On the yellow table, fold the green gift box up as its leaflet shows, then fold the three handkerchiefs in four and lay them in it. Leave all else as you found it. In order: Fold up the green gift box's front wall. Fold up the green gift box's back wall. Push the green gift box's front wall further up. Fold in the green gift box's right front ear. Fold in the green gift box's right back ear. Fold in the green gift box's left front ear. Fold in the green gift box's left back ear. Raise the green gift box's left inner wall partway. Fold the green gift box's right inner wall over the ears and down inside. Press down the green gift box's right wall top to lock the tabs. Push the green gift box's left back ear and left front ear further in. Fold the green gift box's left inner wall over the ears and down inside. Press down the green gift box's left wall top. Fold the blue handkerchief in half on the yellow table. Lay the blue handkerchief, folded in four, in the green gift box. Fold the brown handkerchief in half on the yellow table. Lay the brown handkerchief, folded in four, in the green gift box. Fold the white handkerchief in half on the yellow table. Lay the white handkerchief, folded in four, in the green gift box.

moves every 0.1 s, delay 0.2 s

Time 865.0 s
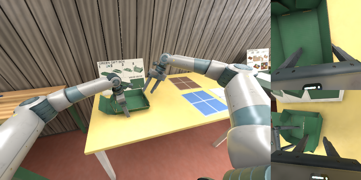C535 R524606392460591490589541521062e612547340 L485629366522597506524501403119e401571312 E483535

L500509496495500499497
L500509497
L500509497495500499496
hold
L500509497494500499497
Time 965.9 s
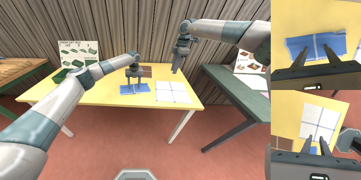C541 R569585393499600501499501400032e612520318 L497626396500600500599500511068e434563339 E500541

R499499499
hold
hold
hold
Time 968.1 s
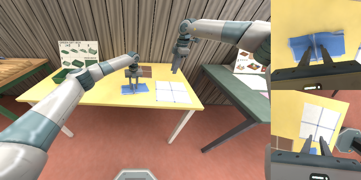C541 R569585393499600501499501400032e612520319 L497627396500600500599500512030e434564339 E500541

hold
L499502499500500500492
hold
L499503499500500500494
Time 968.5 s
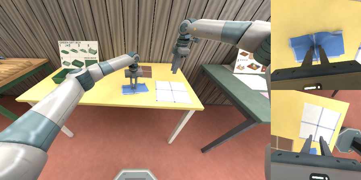C541 R569585393499600501499501400032e612520319 L497627396500600500599500512015e434564339 E500541

hold
L499502498500500500495
hold
hold
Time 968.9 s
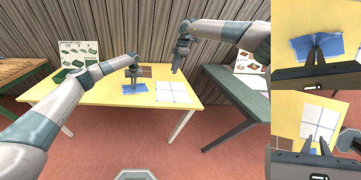C541 R569585393499600501498501400032e612520319 L497627396500600500599500512002e434564339 E500541

L500503499
hold
hold
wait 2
L499502498
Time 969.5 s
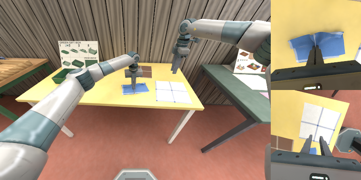C541 R569585393499600501498501400032e612520319 L497627396500600500599500512002e434564339 E500541

hold
hold
L500503499
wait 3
L500502498
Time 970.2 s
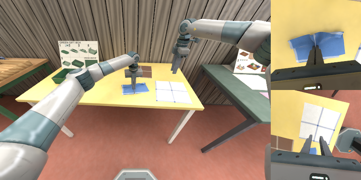C541 R569585393499600501499501400032e612520319 L497627396500600500599500512002e434564339 E500541

hold
hold
L499503499
hold
hold
L500502498
hold
hold
L500503499
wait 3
L500502498
hold
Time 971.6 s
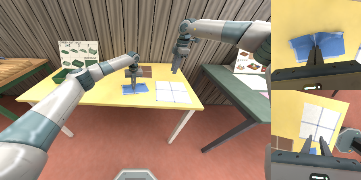C541 R569585393499600501498501400032e612520319 L497627396500600500599500512002e434564339 E500541

hold
hold
L499503499
hold
hold
L500502498
hold
hold
L500503499
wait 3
L499502498
hold
hold
L500503499
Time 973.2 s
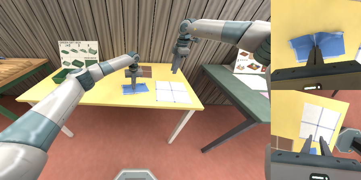C541 R569585393499600501498501400032e612520319 L497627396500600500599500512002e434564339 E500541

hold
hold
hold
L500502498
hold
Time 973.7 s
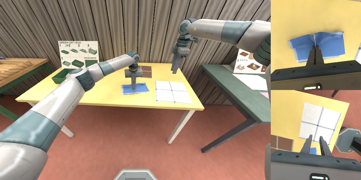C541 R569585393499600501498501400032e612520319 L497627396500600500599500512002e434565339 E500541

hold
hold
L499503499
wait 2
L499497499
L500494498
L500489498
L500484498
L499480499
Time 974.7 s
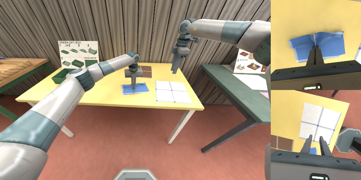C541 R569585393499600500498500400032e612520318 L497627396500600500599500512002e434564338 E500541

L499479499
L499479499
R499499499 L499478499
L500476499
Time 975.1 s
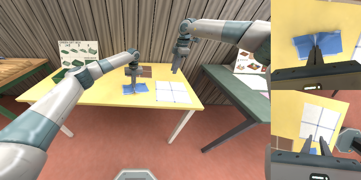C541 R569585393499600501499501400032e612520318 L497621396500600500599500512002e434561339 E500541

L500475499
L499475498
L499475499
L499475499
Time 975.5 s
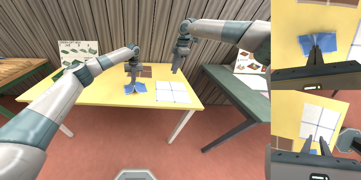C541 R569585393499600501498501400032e612520318 L497613396500600500599500512002e435557339 E500541

L499476499
L499476498
L499476499e506484500
L499477499
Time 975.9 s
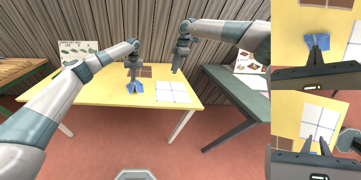C541 R569585393499600501499501400032e612520318 L497606396500600500599500512002e435553339 E500541

L499478499
L499479498
L499481498
L499482499
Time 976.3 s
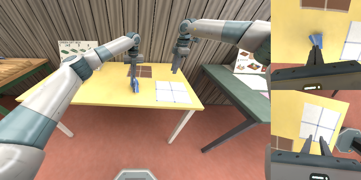C541 R569585393499600501499501400032e612520318 L497599396500600500599500512002e436548339 E500541

L499484499
L499489499
hold
hold
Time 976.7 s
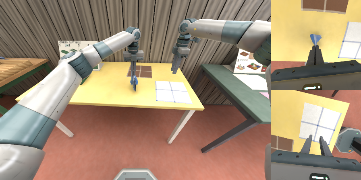C541 R569585393499600501499501400032e612520318 L497593396500600500599500512002e437545339 E500541

hold
hold
hold
hold
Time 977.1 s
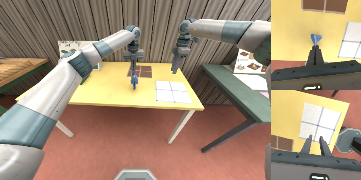C541 R569585393499600501499501400032e612520318 L497593396500600500599500512002e437545339 E500541

hold
hold
L499499498500500499500
hold
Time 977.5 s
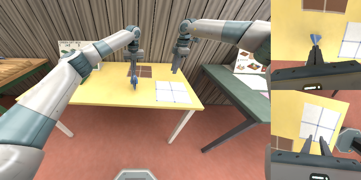C541 R569585393499600501499501400032e612520318 L497593396500600500599500512002e437545339 E500541

hold
L499499499
hold
L496496498
